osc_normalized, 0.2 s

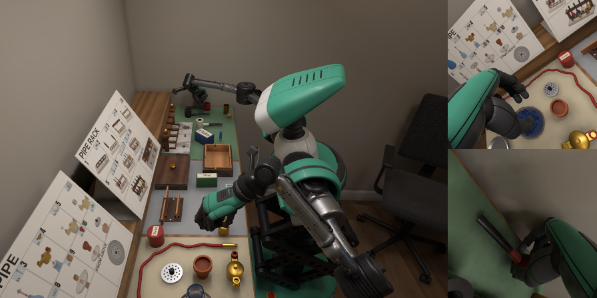R 433 -720 22, -44 10 -89, -1 -99 -11, 15, tips 15 26 124, 15 68 126, 6 44 74, -10 40 66, -21 39 60. L 374 360 262, 0 0 -100, -100 -1 0, 31, tips 15 -24 124, 23 -70 125, 6 -70 125, -10 -41 66, -21 -39 59. Base. Camera 403 859 867, -6 -80 -59, -100 4 5

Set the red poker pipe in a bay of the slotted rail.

[0.000, -0.001, -0.025, 0.000, 0.000, 0.000, 0.68, 0.000, 0.000, 0.000, 0.000, 0.000, 0.000, 0.000, 0.000, 0.000, 0.000, 0.000, 0.000, 0.000, 0.000, 0.000, 0.000, 0.000, 0.000, 0.000, 0.000, 0.000, 0.36, 0.000, 0.000, 0.000, 0.000, 0.000, 0.000, 0.000, 0.000, 0.000, 0.000, 0.000, 0.000, 0.000, 0.000, 0.000, 0.000, 0.000, 0.000]
